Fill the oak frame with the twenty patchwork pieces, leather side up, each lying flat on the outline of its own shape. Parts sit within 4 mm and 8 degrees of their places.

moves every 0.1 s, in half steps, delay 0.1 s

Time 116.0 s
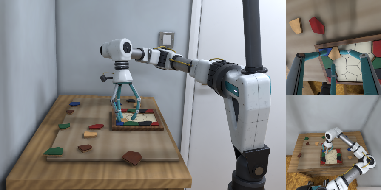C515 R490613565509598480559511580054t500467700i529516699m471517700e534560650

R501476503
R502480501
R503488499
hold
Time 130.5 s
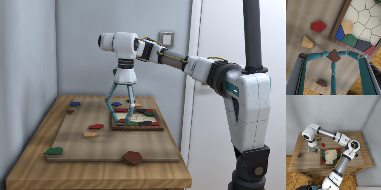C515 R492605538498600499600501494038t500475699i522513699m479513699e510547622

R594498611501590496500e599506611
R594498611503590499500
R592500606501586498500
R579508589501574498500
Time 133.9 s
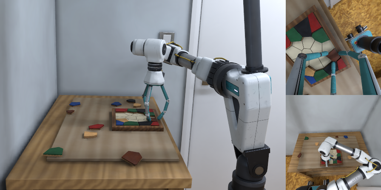C515 R519613570500600500556500417043t500472699i524514699m476514699e543554654

Rt500496500m494503500
Rm495503500
Ri501501500m497502500
hold
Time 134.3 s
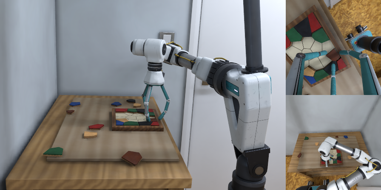C515 R519613570500600500556500417053t500468699i527516699m470517699e543554654

hold
R503490499
R503482499498500499500m501500500
R504476501489500494500m502499500
R507476505481500487500
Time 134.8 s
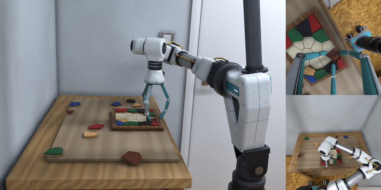C515 R519611570500600499557499418054t500468699i528516699m470518699e543554654

R510488508474500483500
R510500508474500483500
R507514505481500487500
R504520501
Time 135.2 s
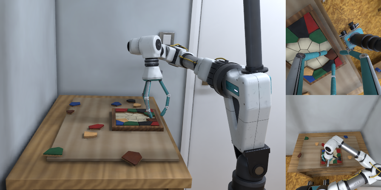C515 R521609571510598484556481419053t500468699i528516699m471517699e551557659

R503518499
R501512496
R504506495
R505502493
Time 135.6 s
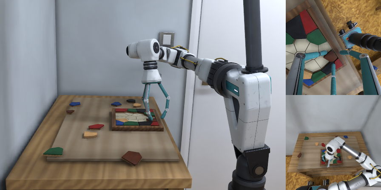C515 R521613571512598482555478420053t500468699i528516699m471517699e554559660

R505500491
R504498489
hold
hold
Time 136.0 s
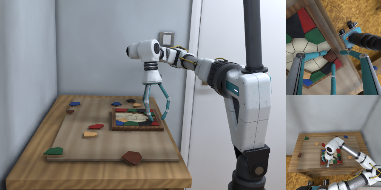C515 R522613570512598482555478420053t500467699i528516699m471517699e553559660

R503496499
R502492501
R501482503
R501476503
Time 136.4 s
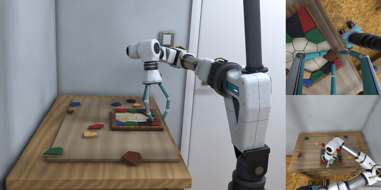C515 R522613570512598482555478420053t500467699i528516699m471517699e553559660

R502480501
hold
hold
hold
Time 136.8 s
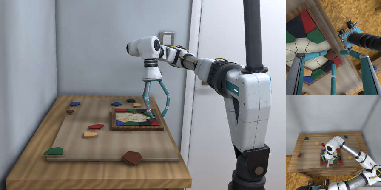C515 R522610570512598482555478420053t500467699i528516699m471517699e553558660

R503490499
R503484499
R501486509506500500500
R499494521515500501500
R497498539527498503500
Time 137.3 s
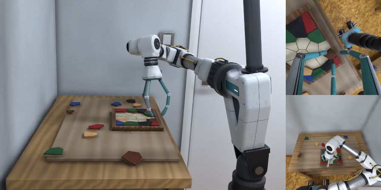C515 R522608571512598483555479419053t500467699i528516699m471517699e552558659

R495498551535498504500
R497498558539498503500e481482489
R496500560539498503500
R497502552535498502500
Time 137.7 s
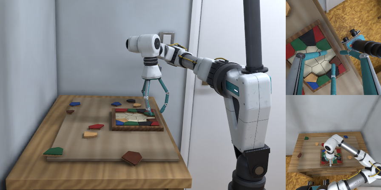C515 R521608581511599501556495417053t500467699i528516699m471517699e549556658

R497506539527498503500
R499514521516498502500
R501520509
R504518501
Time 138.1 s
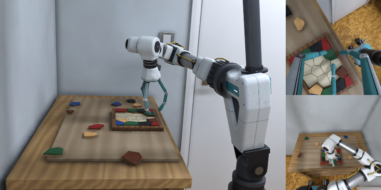C515 R520610590509598519557510419053t500467699i528516699m471517699e547554656

R503512499
R502506501
R501502503
R502498505
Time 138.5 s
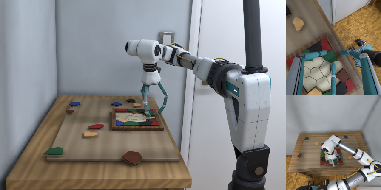C515 R520613590509598520557511419053t500467699i528516699m471517699e547555657

R502498505
hold
hold
R503494497
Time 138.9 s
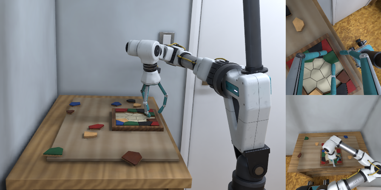C515 R520613592509598520557511419053t500467699i528516699m471517699e548556657

R502492494
R502482494
R502476494
hold
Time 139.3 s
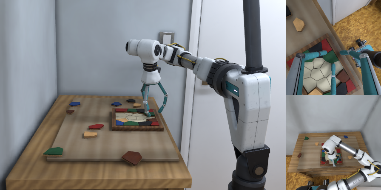C515 R520612591509598520557511419053t500467699i528516699m471517699e547555657

R503488497
hold
hold
hold
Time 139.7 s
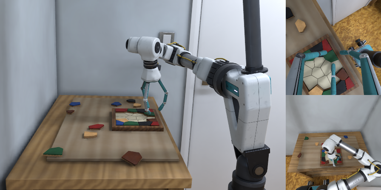C515 R520610591509598520557511419053t500467699i528516699m471517699e547555657

R501480496t500499500i501500500
R500464500
R484468516497498501500
R467484535496494501500
R440498562491492501500
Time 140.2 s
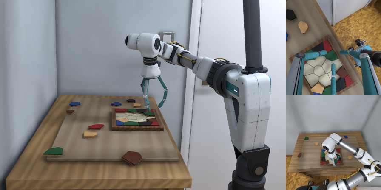C515 R519606592509598519558511419054t500467699i528516699m471517699e547554657

R422500585489488502500
R409498597488486504500
R407496601487484506500
R406496600489484507500
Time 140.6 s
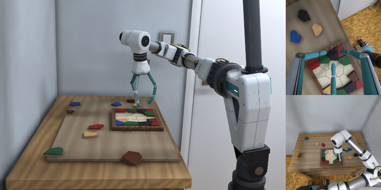C515 R506606605508599513563505422054t500467699i528516699m471517699e555557661

R406498600489484507500
R406498600488484509500
R407500597488484509500
R422516583491486507500e496500501
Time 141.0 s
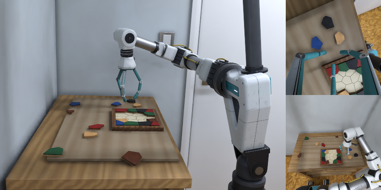C515 R488606623504600505570501429054t500467699i529516699m471517699e559559662

R440534562494490506500e496502499
R465540534e501500503
R487532514e504504501
R498518499
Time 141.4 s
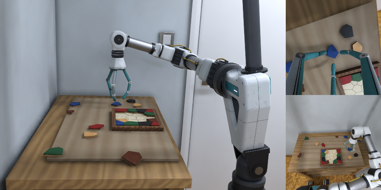C515 R476611635501600500575499433054t500467699i529516699m471517699e558559662

hold
R503500497
hold
hold
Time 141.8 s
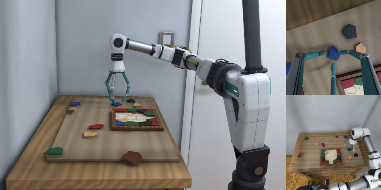C515 R475614636500600500575500433054t500467699i529516699m471517699e559559662

R505502498
R507506498500498500500
R507512498
R504516499
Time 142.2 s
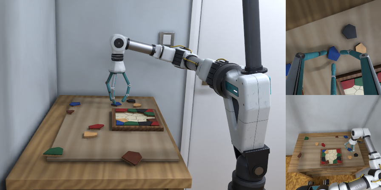C515 R476614636500600500575500434054t500467699i529516699m471517699e559560662

R503516499
R501512498
hold
hold
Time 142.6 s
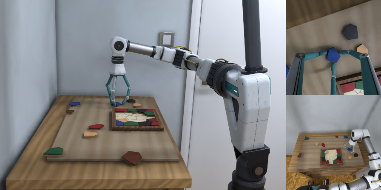C515 R476617636500600500575500434054t500467699i529516699m471517699e560560662

hold
Rt500502500i498499500m502499500
Rt500504500i496498500m504498500
Rt500504500i496498500m504498500
Rt500504500i496498500m504498500
Rt500504500i496498500m504498500
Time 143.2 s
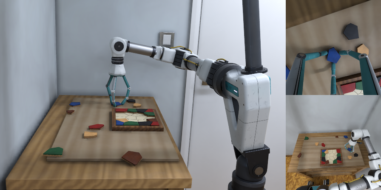C515 R476618636500600500575500434046t500470699i525515699m475515699e560560662

Rt500504500i496497500m504498500
Rt500501499i497498499m502498499
Rt500503499i494497498m505497498
R503494497
R503476497m505498499
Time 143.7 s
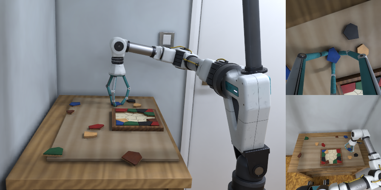C515 R476618636500600500575500434042t500472699i523513699m476513699e560560662

R504456495500498500500
R512440483500484500500i495497499
R527438465500464500500
R544452441500436500500
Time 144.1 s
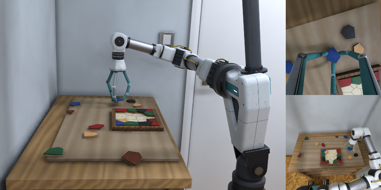C515 R477611634500600500579500438042t500473699i523513699m476513699e559560662

R559468423500414500500
R566484415500402500500
R567492411500400500500
R570498410500400500500
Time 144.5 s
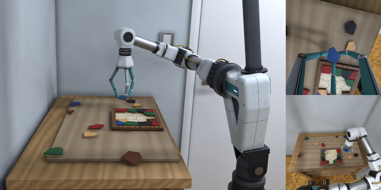C515 R487605621499600500599501486042t500473699i523513699m476513699e561559663

R568498409499398497500
R568498409499398497500
R568496409499398497500
R569498412498400499500e490492499
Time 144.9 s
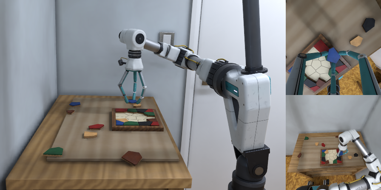C515 R499606605500600500588500547042t500473699i523513699m476513699e561559663

R569498412498400499500e487488495
R568498409498398499500
R566500413500402500500
R556508424498416499500
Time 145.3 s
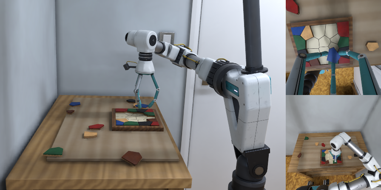C515 R511606589500600500543500590042t500473699i523513699m476513699e557557661

R543518443499436497500
R526526467499462497500
R512528485
R506518496
